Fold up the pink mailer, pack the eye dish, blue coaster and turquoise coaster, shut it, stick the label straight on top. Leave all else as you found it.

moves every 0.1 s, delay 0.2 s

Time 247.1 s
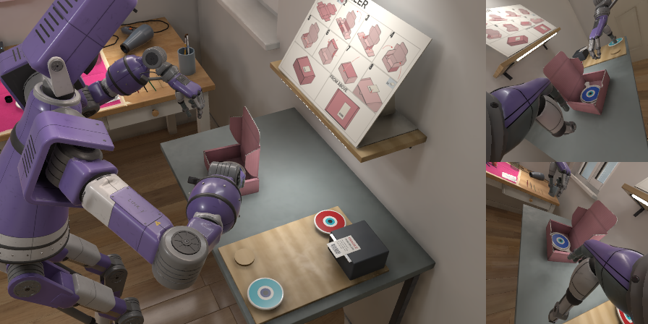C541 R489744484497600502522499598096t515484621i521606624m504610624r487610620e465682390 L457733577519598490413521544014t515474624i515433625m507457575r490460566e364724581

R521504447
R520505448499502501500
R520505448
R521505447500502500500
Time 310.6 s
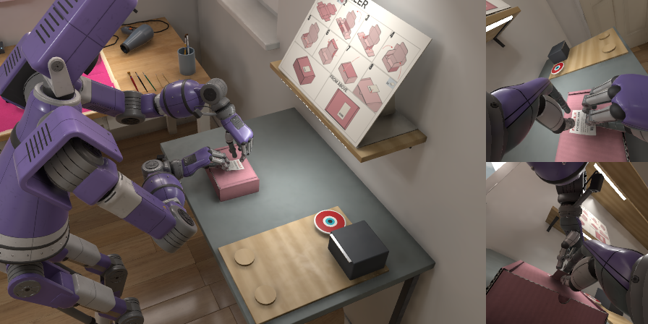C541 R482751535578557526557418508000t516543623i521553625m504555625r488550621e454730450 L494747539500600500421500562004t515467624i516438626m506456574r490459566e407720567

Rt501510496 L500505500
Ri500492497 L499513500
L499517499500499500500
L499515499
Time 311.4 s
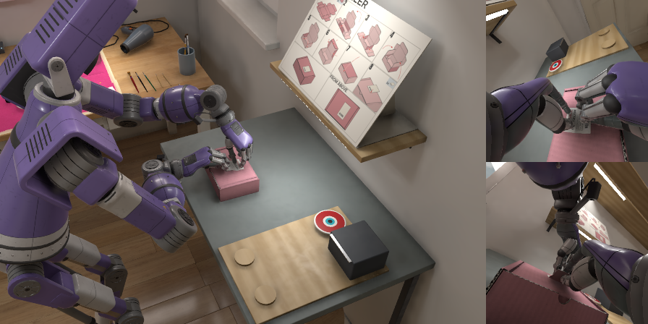C541 R482751535578557526557418508000t516543623i521553625m504555625r488549621e454730450 L494752539500600500421501561004t515467624i516440625m506456574r490459566e406722566

hold
R500500501i499493497 Lt500501500
Rt501505498i500497499m500498499 Lt501496499i500501500m500500499r500500499
Rt500499500i501500500m500501500 Lt501493498i501505498m500500497r500500497
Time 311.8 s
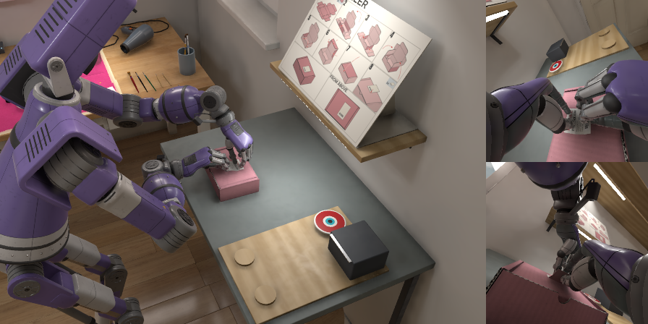C541 R482751535578557526557418508000t516543623i521553625m504555625r488549621e454730450 L494753539501600499421501561003t515467624i516441625m506456574r490459566e405722566

Ri500501500r500501500
Rt500498500i500502500m500502500r500502500 L498509502t501495499i501506499m500500497r500500497
Rt500498500i500503500m500503500r500503500 Lt500496499i500505499m500500497r500500497
Rt500496500i500504500m500504500r500504500 Lt500496499i500505499m500500497
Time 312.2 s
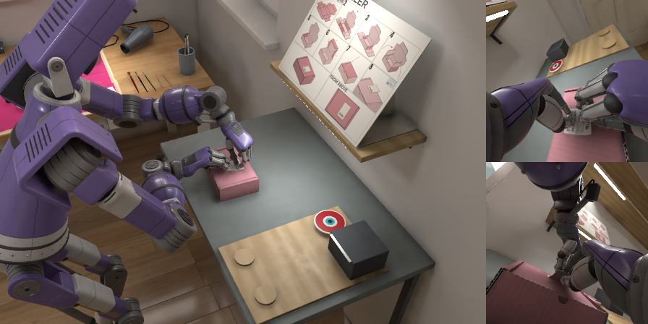C541 R482751535578557526557418508000t515542623i521555625m503556625r488550621e454730450 L494753539501600499421501561000t516461622i517444623m506456572r490459563e405722566

Rt500496500r500504500 Lm500500497r500500497
Rt501496500m500502500 Lt499508502i499493502m500501504r500500505
Ri500501500 Li498492503m500502504
Li498491503r500500505
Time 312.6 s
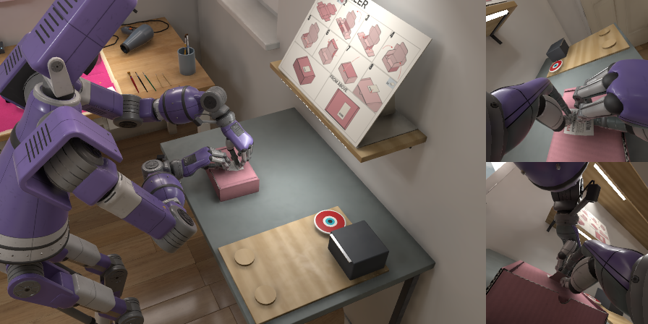C541 R482751535578557526557418508006t515538623i521558625m503559625r488554621e454730450 L494753539501600499421501561000t516459622i517446623m506456568r490459560e405722566

Lt499507502i498490503m500500502
Li498490503
Rt501501500 Lt499506502i498489503m500499501
Lt500506502i498488503m500499501
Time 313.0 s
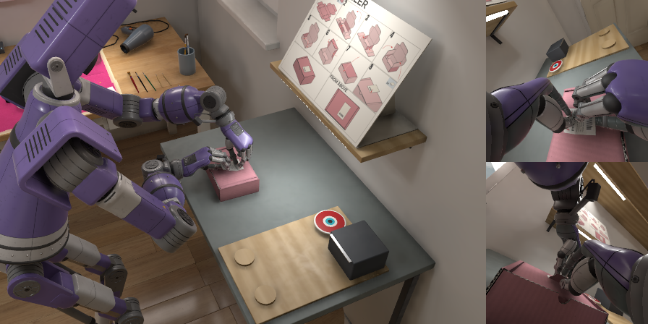C541 R482751535578557526557418508009t515536623i521559625m503560625r488555621e454730450 L494753539501600499421501561000t515464623i516444624m506458573r490460566e405722566

Lt500506502i498487503
Rt501501500 Li498486503
Rt501501500 Lt500507502
R499500500 Lt500508501i498485502
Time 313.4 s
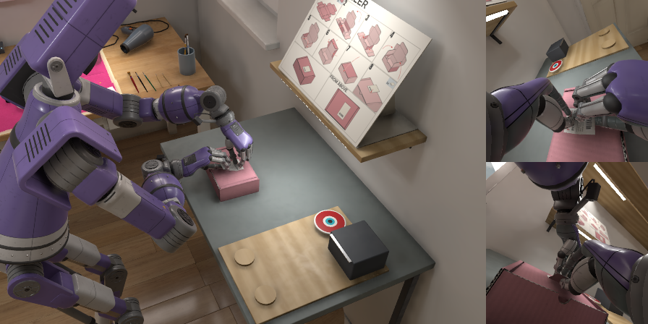C541 R482751535578557526557418508008t515537623i521559625m503560625r488555621e454730450 L494753539501600499421501561000t515464624i516444625m506457574r490460566e405722566

R497500499t501501500 Li497485502
R495499498 Lt499508501i497485502
R494499498t501502499 Li497485503
R493498498t501503499
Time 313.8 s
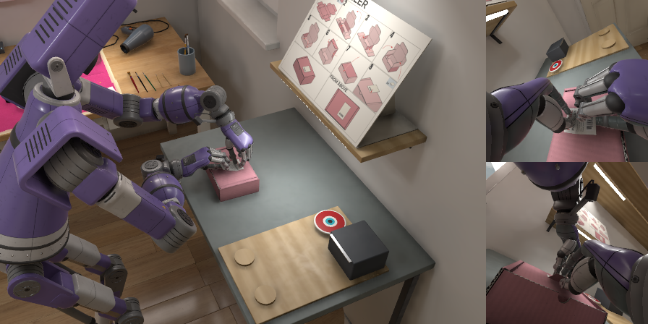C541 R481751535578557526557418508008t516536624i521559625m503560625r488555621e453730450 L494753539501600499421501561003t516466624i516441625m506456574r490460566e405722566

R501500501 L500500500500500500500
Li498486502
Rt500501499 Lt499499500
Lt500496500i500499500
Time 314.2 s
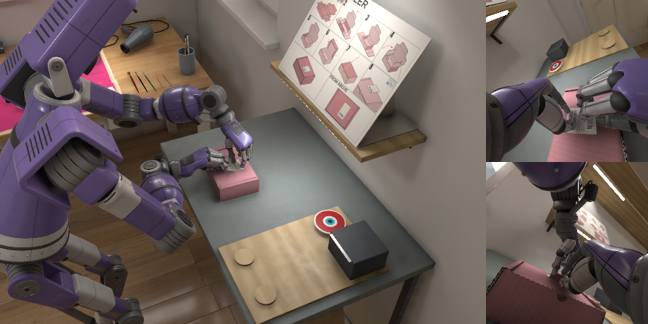C541 R481751535578557526557418508006t517539623i521559625m503560625r488555621e453731450 L494752539501600499421501561014t515472625i514430627m506456574r490460566e405722566

Rt499500500 L500502500t501495499i500502500
Li500504499
Li500506499
Rt499499500 Lt500499500i501507499
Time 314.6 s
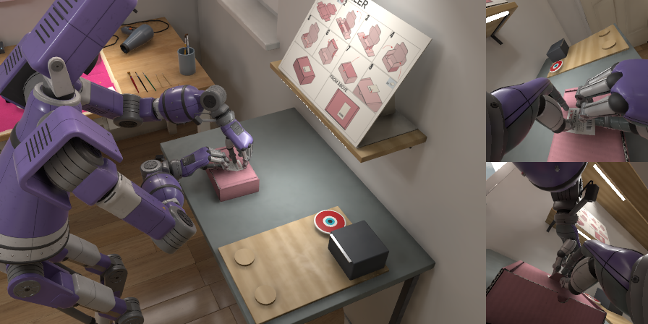C541 R481751535578557526557418508006t516539623i521559625m503560625r488555621e453731450 L494752539501600499421501561009t515467624i514430627m506456574r490460566e406722566

Lt500503500i501505499
R500500501 L499501501500502501500i501504499
L498500501501503501500
L498498500501504501500t500501500i500503499
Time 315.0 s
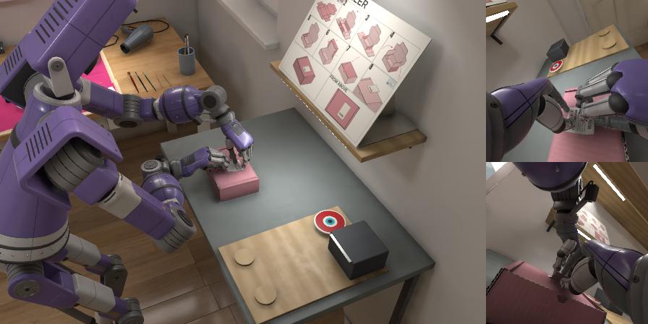C541 R481751535578557526557418508007t515538623i521559625m503560625r488555621e453731450 L494752539501600499421501562008t515469624i515435626m506457574r490460566e406722566

L498498500501505501500i500503499
L498501499
Rt500500501 L499505499
L500508500
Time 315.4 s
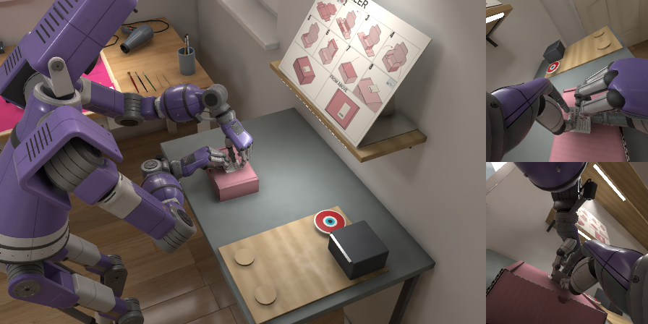C541 R481751535578557526557418508007t515538623i521559625m503560625r488555621e453731450 L493752539499600500425499566008t515469624i515437625m506457574r490460566e406721567

L500510501
L500510501500500500500
Li500499500
R499501499t500502499 Lt499499500
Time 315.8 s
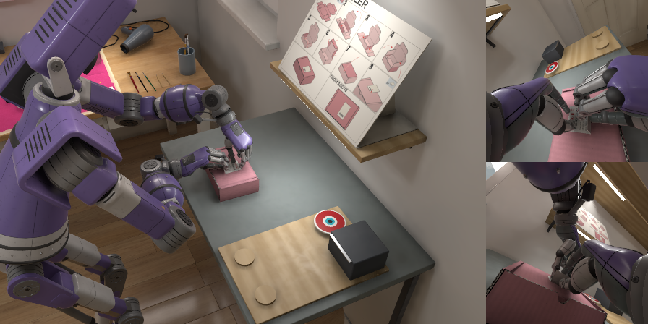C541 R481751535578557526557418508008t515537624i521559625m503560625r488555621e453730450 L493753539500600500425500566008t516470624i515438625m506457574r490460566e406721567

R496500498
R494500497 Lt499498500i500501500
R494499498 Lt500493499i501505499m500500498r500500498
R496499498t499504498 Lt500491498i501508498m500500497r500500497
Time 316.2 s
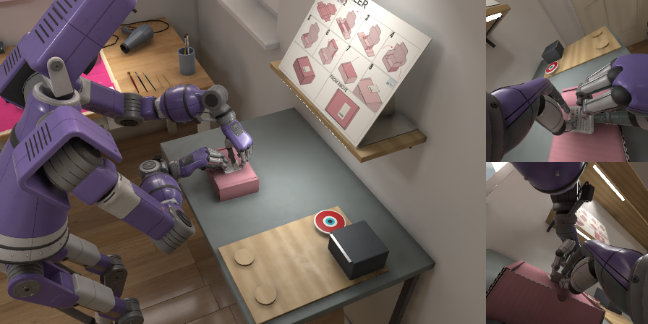C541 R480751534578557526557418508010t516535624i521559625m503560625r488555621e452731450 L493753539500600500425499566008t516470624i516438625m506457574r490460566e407721567

R497499499t499505498 L499510500i501507498m500500497
Rt499506497 Lt499493498i500504499m500500497r500500497
Rt499507497 Lt499494498i500503499m500500497r500500497
Lt499496499i500501500m500500497
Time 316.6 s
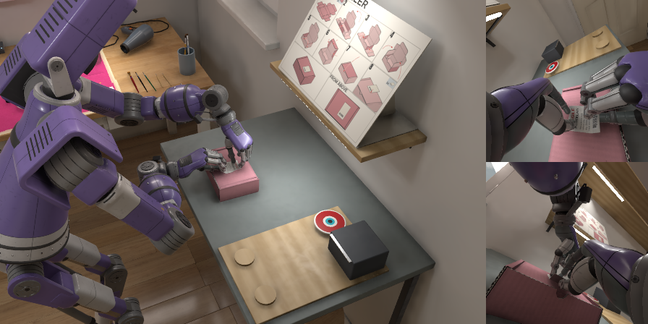C541 R479751534578557526557418508010t516535624i521559625m503560625r488555621e452731449 L493753539500600501425499566006t517469624i516440624m507456571r490460563e407721567

R497497500t498507498 Lm500500497r500499498
R495496499e496503498
R493495498e493505496
R492494497t499507497e492506495
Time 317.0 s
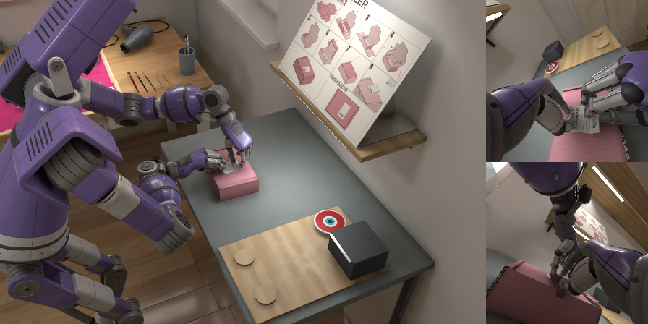C541 R478751534578557526557418508009t516536624i521559625m503560625r488555621e452732449 L493753539500600501425499566007t517470624i516441625m507456567r490459560e407721567

R490495497e491506495
R490495498t500508497e491506496 Lt497501501i499494501m500500506r500501507
R489495497t500509497e490506496 Li499493502
R491495498 Lt496503502i499492502r500501505
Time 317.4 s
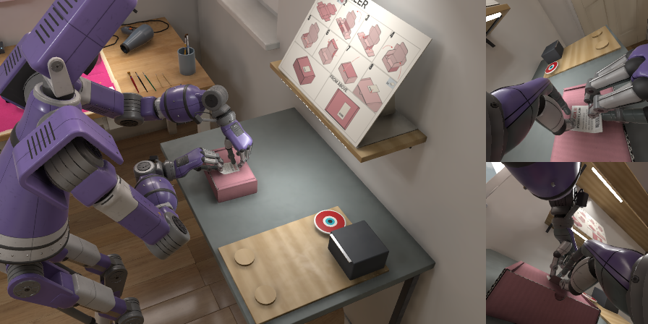C541 R476750532578557525557418508010t515535624i521559625m503560625r488555621e448734447 L493753539500600500425500566003t518467623i516442624m507456568r490459561e406721567

Lt495503502i499492502m499500502
Rt500499500r500503500 Lt495503501m499500502
Rt500493502i500501500r500506500 Lt494504501i498492502
Rt500491503 L501501501t494505501m500500501
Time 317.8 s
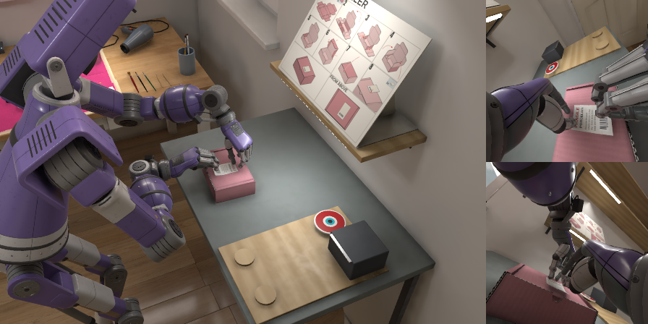C541 R473749532578557526557418508002t515543621i521559625m503560625r488556621e447735446 L493753539500600500425500566004t517467624i516439625m506457574r490460566e406721566

Li498491502
Rt500496501 Lt496505500
Lt501500499
Rm501501500 Lt503498499i499495500
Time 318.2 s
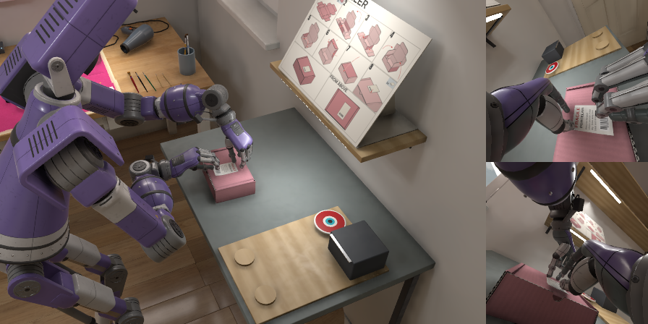C541 R474749532578557526557418508011t515534624i521560625m503560625r488561621e447735446 L493752539500600500425500566010t512471625i515436626m506456575r490460566e407721567

L501502500
Li499496500
R499500499
R497500499
Li499497501
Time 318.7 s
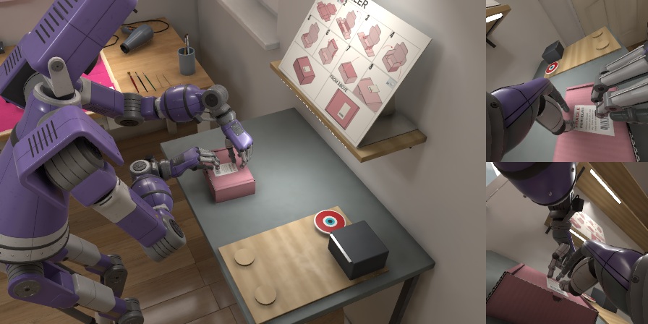C541 R473749532578557526557418508012t515533624i521560625m504561625r488561621e447735446 L493752539500600500425500566009t514470624i515435625m506456575r490460566e407721567

hold
Li500498501
hold
Rt500498500i500502500m500501500r500501500 Lt501501500
R504490492499498501500t500494500i500506500m500505500r500505500 L500499500i499496500
R511474480498496503500t500498500i500503500m500502500r500502500 L500495500
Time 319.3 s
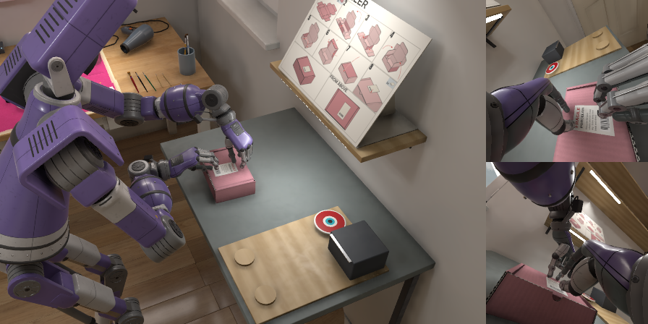C541 R473749532578557526557418508012t515533624i521560625m504561625r488561621e446735446 L493752539500600500425500566009t514470624i515436626m506456575r490460566e407721567

R518470472495493505500t500494500i500506500m500506500r500506500 L499494499500505500500t500501500
R519480474493488507500t500499500i500501500m500501500r500501500e529476457 L496496497500512500500i500501499
R520488478491486509500t500494500i500505500m500505500r500506500e530470456 L494500497500517500500i501503499
R519492480490485510500t500499500i500501500m500501500r500501500 L494501497500518500500i500502500
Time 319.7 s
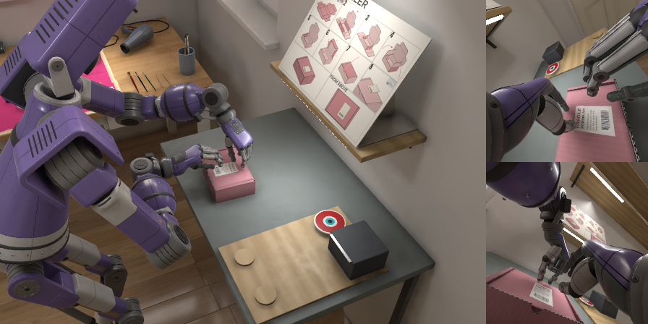C541 R477740524573562529560422516023t515528624i521566625m504566625r488566621e455729433 L493751539500600500428500569012t515471624i515432626m506456575r490460566e407720567

R519493481490485509500t500495500i500505500m500505500r500505500 L494500496499518500500t500498500i500502500
R518493480491485509500t500499500i500501500m500501500r500501500 L493501496499518500500t501491498i501508498m500500498r500500499
R518493481491485510500t500495500i500505500m500505500r500505500 L495503498500514500500t500498500i500502500m500500499r501500500
R519493481491484510500t500499500i500501500m500501500r500501500 L498506499t500494498i501507498m500500498r500500499
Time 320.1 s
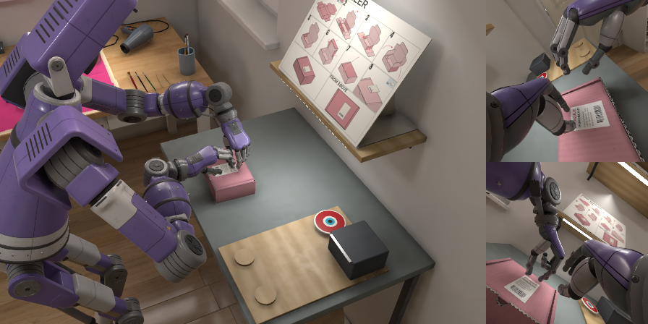C541 R485737516557575533564434539030t515524624i521569625m504569625r488570621e464715415 L490751537500600500448500585009t515470624i515435625m506457574r490460566e410717568

R519493481491485510500t500495500i500505500m500505500r500505500 L500509500t499504501i499498501m500500501r500500501
R519493481491485510500t500499500i500501500m500501500r500501500 L500510500
R519494480490485510500t500494500i500505500m500505500r500505500 L499508500i499496501
R520494481490485510500t500499500i500501500m500501500r500501500 Lt499505501i499494501
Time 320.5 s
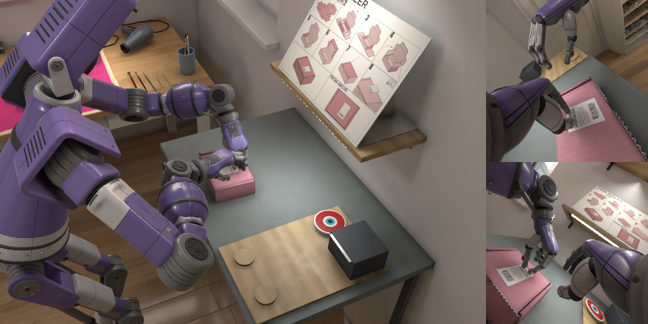C541 R491735508539586533561449560037t515521624i521573625m504573625r488574622e468697401 L490753537500600500456500590002t515466623i516441624m506457573r490460566e410717567

R520495482490485510500t501494500i500505500m500505500r500505500 L499504500t500507502i499492502
R520494482491485510500e503462489 L499497500t500506502i499493502
R515494486493489508500 L493494498i499495502
R507495493497495504500 L482494495t500501500
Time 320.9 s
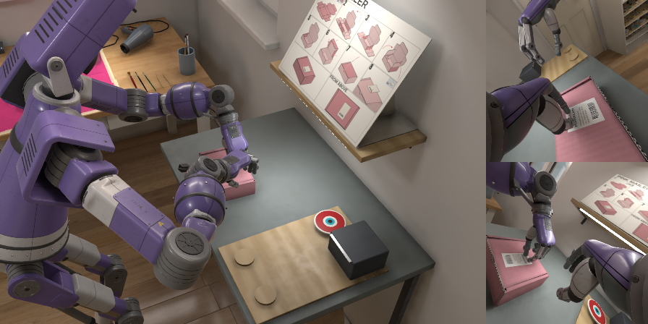C541 R498733500520594527552467579045t515517624i521577625m504577625r488578622e469682394 L489753537500600500456500590005t515468624i516439625m506456574r490460566e410717567

L480499494t500499499i500502499
R499501500 L489505497t500498499i500502499
L498509499
L501510500
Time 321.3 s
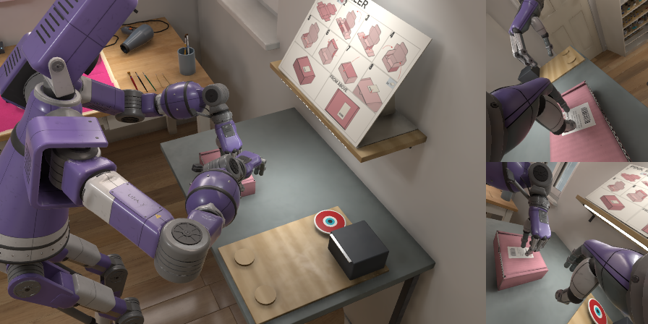C541 R501731497514596524547472584050t515514624i521579625m504579625r488579622e469678393 L484751535500600500456500590009t515470624i515436626m506456574r490460566e405720569

L500508500
Lt500497500i500502500r500500499
L500503500t500498500i500501500
L500497500t500501500i500499500r500499500
